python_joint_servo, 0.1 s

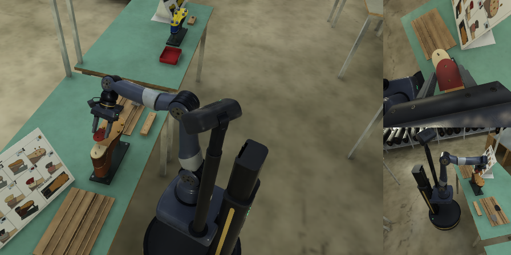R joints -1 17 74 31 90 -93, 467 126 252, -3 52 -85, 100 6 0, 53. Torso joints 369. Base. Camera -262 831 1318, 28 -64 -72, -88 -48 8
arm.servo_j([-0.023, 0.297, 1.300, 0.546, 1.564, -1.615])
arm.gripper.move(0.053)
torso.move(0.369)
base.move(0.000, 0.000, 0.000)

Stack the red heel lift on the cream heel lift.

arm.servo_j([-0.117, 0.334, 1.282, 0.543, 1.597, -1.689])
arm.gripper.move(0.048)
